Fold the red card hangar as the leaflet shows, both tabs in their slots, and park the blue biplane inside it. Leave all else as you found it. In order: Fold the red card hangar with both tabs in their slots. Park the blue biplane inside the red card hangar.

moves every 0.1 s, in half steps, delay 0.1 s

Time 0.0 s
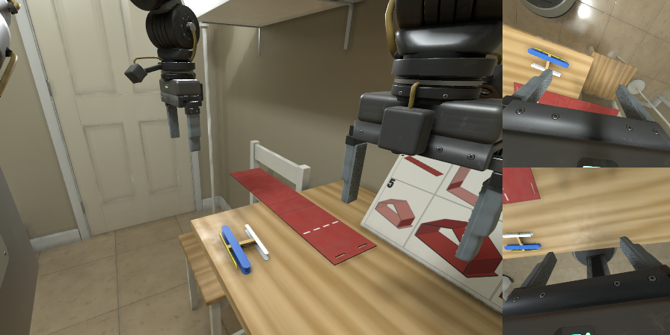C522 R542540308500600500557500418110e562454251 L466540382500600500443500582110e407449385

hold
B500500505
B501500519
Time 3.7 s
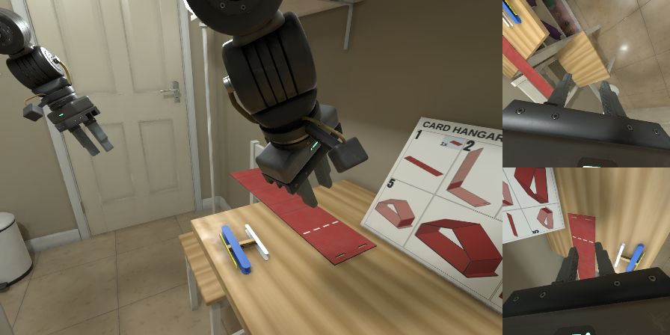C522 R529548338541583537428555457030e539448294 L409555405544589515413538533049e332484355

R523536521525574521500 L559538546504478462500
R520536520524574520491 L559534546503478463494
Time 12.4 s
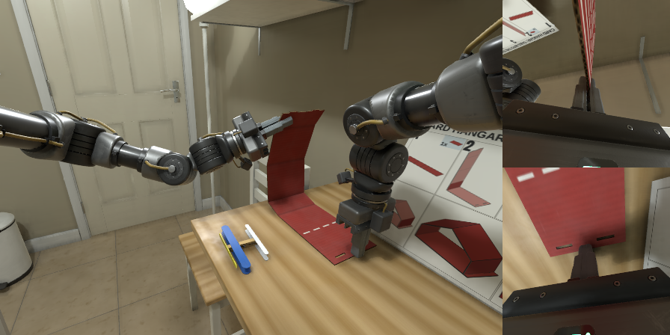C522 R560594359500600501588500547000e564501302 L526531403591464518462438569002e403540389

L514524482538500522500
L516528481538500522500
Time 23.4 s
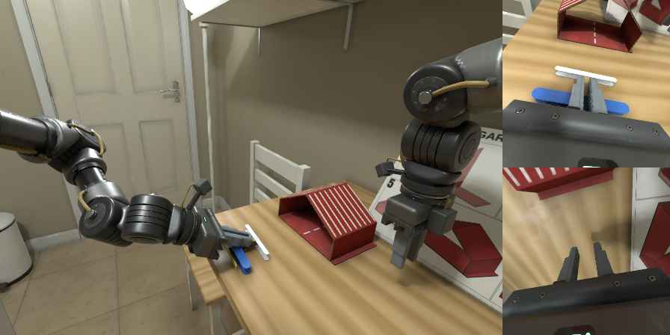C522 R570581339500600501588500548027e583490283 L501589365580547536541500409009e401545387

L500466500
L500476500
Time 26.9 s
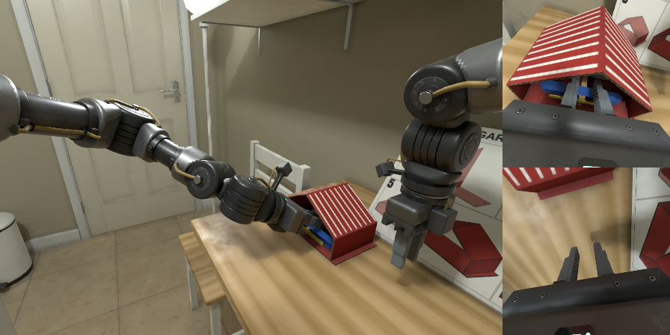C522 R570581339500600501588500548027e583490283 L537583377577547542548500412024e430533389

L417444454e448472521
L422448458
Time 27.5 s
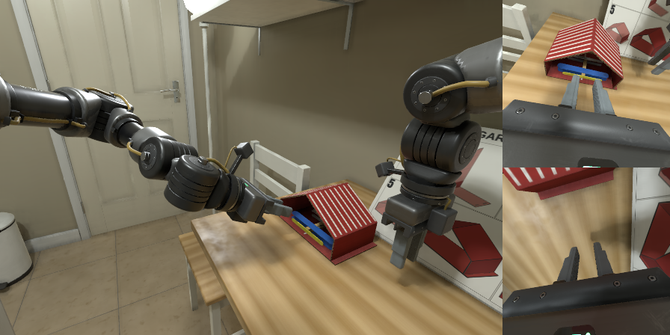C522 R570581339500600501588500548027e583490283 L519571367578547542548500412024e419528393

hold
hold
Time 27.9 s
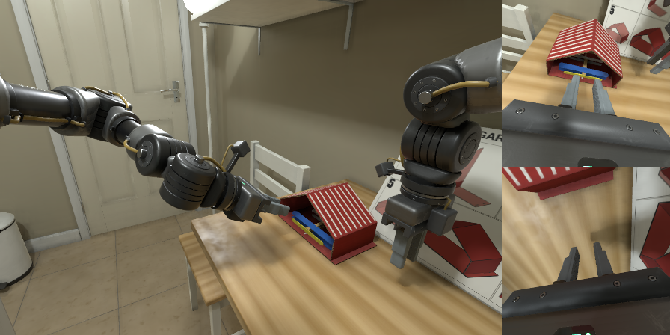C522 R570581339500600501588500548027e583490283 L519571367577547542548500412024e418528393

hold
hold
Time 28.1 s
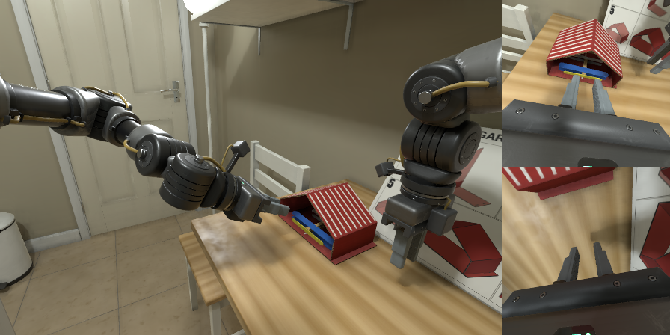C522 R570581339500600501588500548027e583490283 L519571367577547542548500412024e418528393

hold
hold
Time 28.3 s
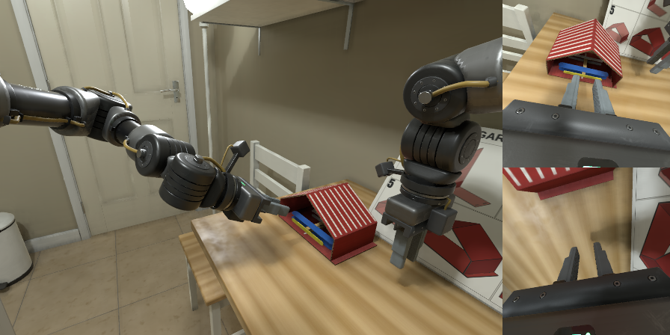C522 R570581339500600501588500548027e583490283 L519571367577547542548500412024e418528393

done
